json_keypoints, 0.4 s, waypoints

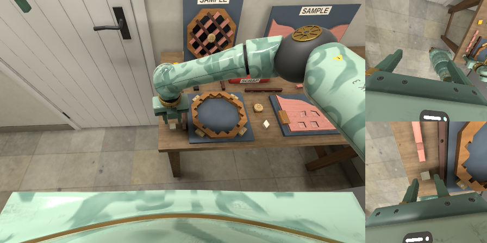R 415 38 57, 0 -1 -100, 14 -99 1, 38. L 511 414 398, 0 0 -100, 0 -100 0, 110. Base. Head 0 60. Camera 106 0 585, 50 0 -87, 0 -100 0
{"right": {"points": [415.3, 38.3, 176.5, 411.2, 66.5, 56.4, 419.5, 8.9, 56.7]}, "left": {"points": [511.5, 414.1, 518.3, 511.2, 348.9, 398.4, 511.2, 478.9, 398.2]}, "base": [0.0, 0.0, 0.000], "head": [0.000, 1.051]}

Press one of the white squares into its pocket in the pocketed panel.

{"right": {"points": [411.0, 40.3, 141.1, 406.5, 68.2, 20.9, 415.3, 10.8, 21.3]}}
